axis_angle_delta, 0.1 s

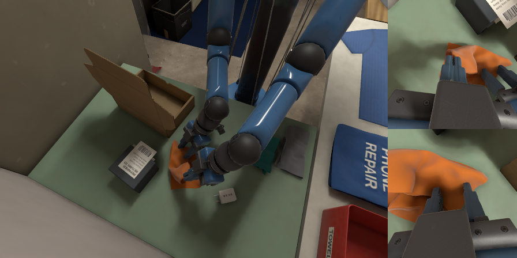R 672 -90 20, 48 -31 -82, -58 -81 -3, 38. L 769 -17 106, 35 -51 -79, -82 -57 1, 2. Base. Camera 891 76 702, -41 -23 -88, -45 89 -2

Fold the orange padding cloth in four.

right position: -0.1 -0.2 -0.1; rotation: 0.80 -0.60 0.00 3.6
left position: 0.0 0.0 0.0; rotation: 0.02 0.36 -0.93 0.1; gripper: 0.0
base: 0.0 0.0 0.0
